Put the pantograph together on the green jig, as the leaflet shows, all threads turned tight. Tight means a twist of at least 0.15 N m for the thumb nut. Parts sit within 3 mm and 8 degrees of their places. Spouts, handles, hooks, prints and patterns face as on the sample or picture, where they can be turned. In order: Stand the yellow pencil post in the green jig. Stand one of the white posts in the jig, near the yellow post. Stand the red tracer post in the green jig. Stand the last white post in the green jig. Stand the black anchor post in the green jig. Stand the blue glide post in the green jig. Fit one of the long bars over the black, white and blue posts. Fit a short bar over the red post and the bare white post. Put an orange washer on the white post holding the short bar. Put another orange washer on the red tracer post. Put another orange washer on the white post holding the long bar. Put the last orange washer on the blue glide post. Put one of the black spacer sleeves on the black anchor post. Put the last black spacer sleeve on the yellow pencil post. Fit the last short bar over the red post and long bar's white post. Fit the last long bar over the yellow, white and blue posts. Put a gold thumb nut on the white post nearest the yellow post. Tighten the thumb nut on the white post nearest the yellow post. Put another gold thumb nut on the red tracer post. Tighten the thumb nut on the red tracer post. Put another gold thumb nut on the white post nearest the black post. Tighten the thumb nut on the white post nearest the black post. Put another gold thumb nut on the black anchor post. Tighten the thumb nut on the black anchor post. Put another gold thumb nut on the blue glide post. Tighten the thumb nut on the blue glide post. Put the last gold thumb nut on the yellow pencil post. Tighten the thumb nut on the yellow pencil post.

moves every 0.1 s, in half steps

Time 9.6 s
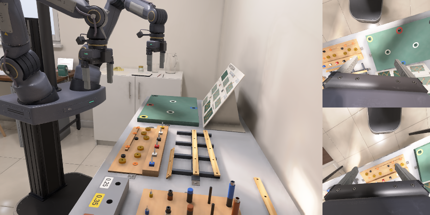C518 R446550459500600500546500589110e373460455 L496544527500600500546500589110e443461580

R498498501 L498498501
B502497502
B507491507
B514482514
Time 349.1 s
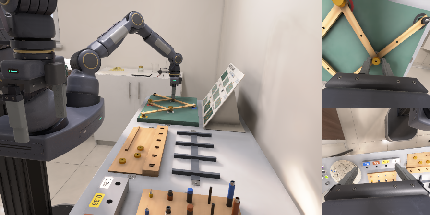C518 R446546353500600500514500599110e385457392 L523596591500600500492500600031e463491567

L498498498500394500500
L498498498500394500500
L498498498500396500500
L498498500500394500500
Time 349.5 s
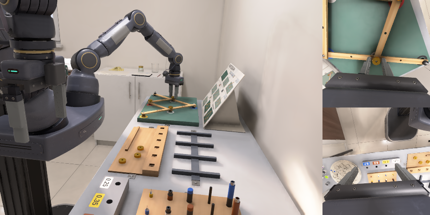C518 R446546353500600500514500599110e385457392 L523595591500600500430500571031e466489564

L498498500500396500500
L498498500500396498500
L498498500500394498500
L498498500500396500500
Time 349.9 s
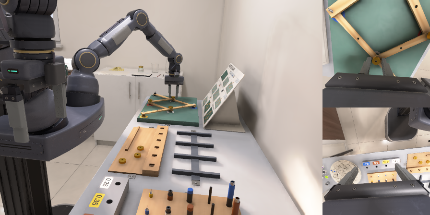C518 R446546353500600500514500599110e385457392 L522595591500600500400500490031e470488559

L498498500500396500500
L498498498500396500500e514502482
L498500498500396500500
L498500500500400500500
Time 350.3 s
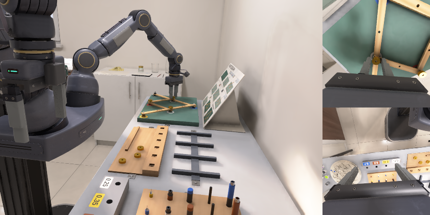C518 R446546353500600500514500599110e385457392 L522596591500600500437500423031e473488554

L498498500500412500500
L498498500500432500500
L498498500500462500500
hold
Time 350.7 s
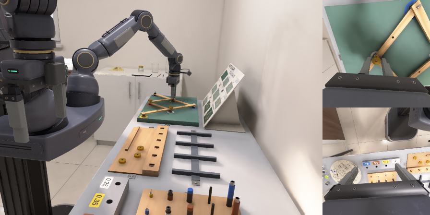C518 R446546353500600500514500599110e385457392 L522595591500600500474500403031e476488551

hold
L498498498500502500469
hold
hold
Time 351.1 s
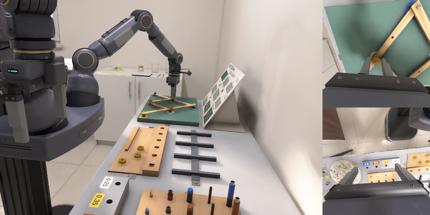C518 R446546353500600500514500599110e385457392 L522595591500600500473500404031e476488551

hold
hold
hold
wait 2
L498500500500524498500
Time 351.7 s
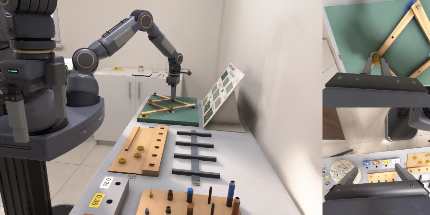C518 R446546353500600500514500599110e385457392 L522595591500600500471500404024e476488551

L498500500500552500500
L498500500500576500500
L498500500500590500500
L498500500500594500500
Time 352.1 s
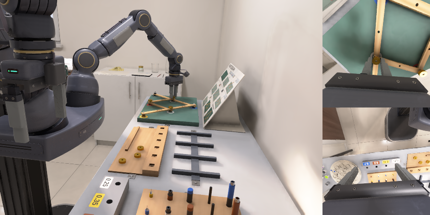C518 R446546353500600500514500599110e385457392 L522595591500600500428500430024e473488554

L498500500500598500500
L498500500500598500500
L498500500500598500500
L498500500500598500500
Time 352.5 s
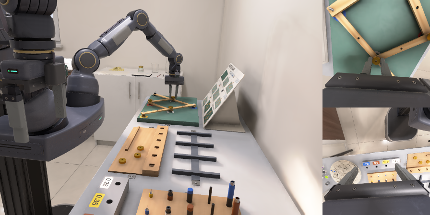C518 R446546353500600500514500599110e385457392 L522595591500600500400500507024e470488558

L498500500500598500500e481506528
L498500500500596500500
L498500500498598500500
L498500500500600500500
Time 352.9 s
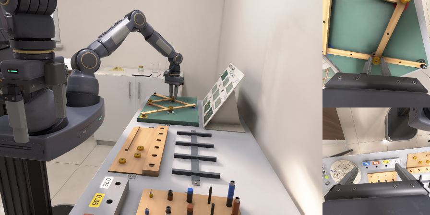C518 R446546353500600500514500599110e385457392 L523595591500600500424500565024e466489563

L498500498500600500500
L498500498500598500500
L498500500500600500500
L498500500500598500500
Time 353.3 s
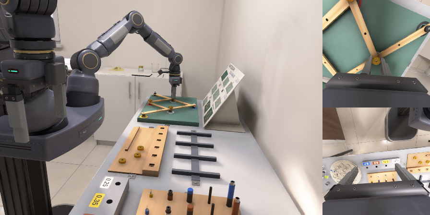C518 R446546353500600500514500599110e385457392 L523595591500600500489500599024e464491567

L498500500500600500500
L498500500500600500500
L498500500500598500500
L498500500500596500500
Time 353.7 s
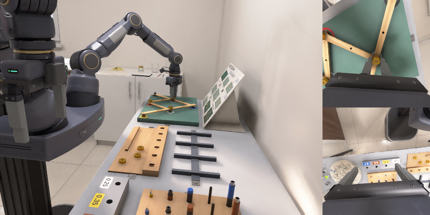C518 R446546353500600500514500599110e385457392 L523595591500600500566500575024e461492571

L498500500500596500500
L498500500500586500500e486512520
L498500500500570500500
L498500500500564500500
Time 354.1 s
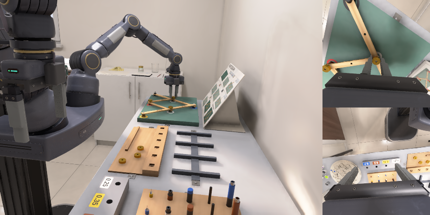C518 R446546353500600500514500599110e385457392 L523596591500600500597500524024e458495575

L498500500500564500500
L498500500500564500500
L498500500500562500500
L498500500500548500500
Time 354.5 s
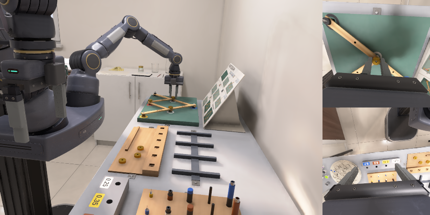C518 R446546353500600500514500599110e385457392 L523596591500600500599500483024e457496576

L498500500500530500500
L498500498500522500500
L498500498500522500500
L498500498500524500500
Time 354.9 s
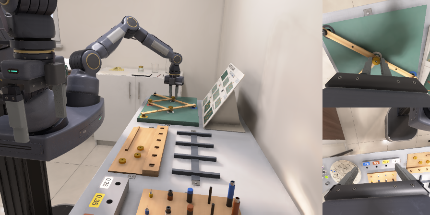C518 R446546353500600500514500599110e385457392 L523596591500600500593500462024e457497577

L498500500500522500500
L498500500500522498500
L498498500500522498500
L498498500500522500500
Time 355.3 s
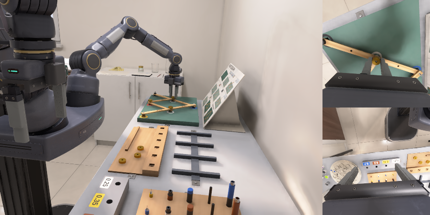C518 R446546353500600500514500599110e385457392 L523596591500600500585500447024e456497578

L498498500500520500500
L498498498500520500500
L498498498500520500500
L498498500500512500500
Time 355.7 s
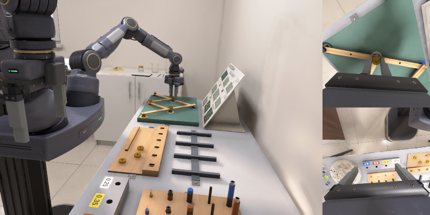C518 R446546353500600500514500599110e385457392 L523596591500600500577500436024e456498578

hold
hold
L498498500500522500500
L498498500500540500500
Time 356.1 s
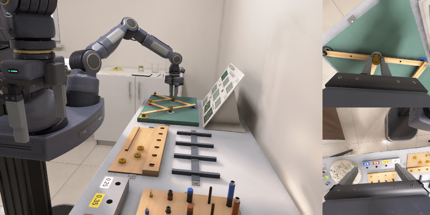C518 R446546353500600500514500599110e385457392 L523596591500600500569500428024e455498579

L498498500500530500500
hold
hold
L496498498500502500510
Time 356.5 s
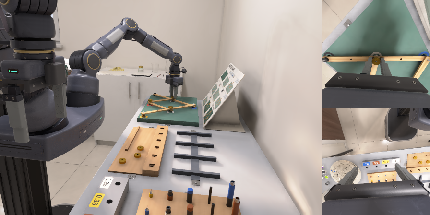C518 R446546353500600500514500599110e385457392 L523596591500600500563500422024e455499579

hold
hold
L498498500
hold
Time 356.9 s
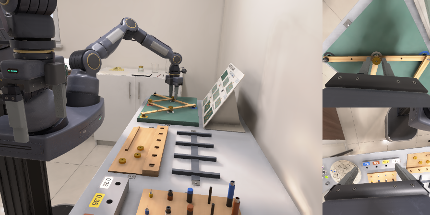C518 R446546353500600500514500599110e385457392 L522596591500600500563500422034e455499579

hold
hold
L498484498500498498500
L496470494500494498503
L493464476500484500500e488474490
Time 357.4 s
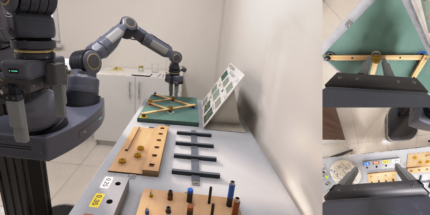C518 R446546353500600500514500599110e385457392 L522593591501600500564500423034e454497579

L487466454500476500500e488466484
L481476436500472500500e491460478
L478486425500470500500e495462476
L478494421500470500500
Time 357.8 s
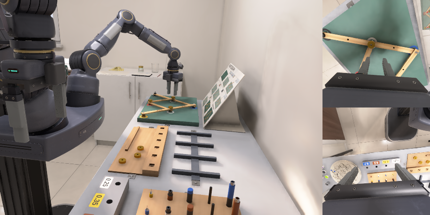C518 R446546353500600500514500599110e385457392 L519588578500600500578500438037e452489574

L480498422500470500500
L480498420500468500500
L478498423500468500500
L478498421498466500500
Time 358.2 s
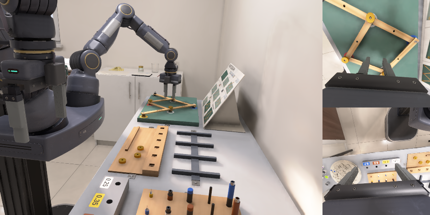C518 R446546353500600500514500599110e385457392 L516588563501600501589500455037e452482568

L478498421498466500500
L480498422500466500500
L478498419500466500500
L480498422500466500500
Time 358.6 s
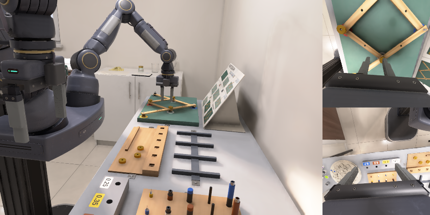C518 R446546353500600500514500599110e385457392 L511588543501600500598499483037e454477561

L478500421498464502500
L478500421498464500500
L478498421500464500500
L478498421500464500500e519494472
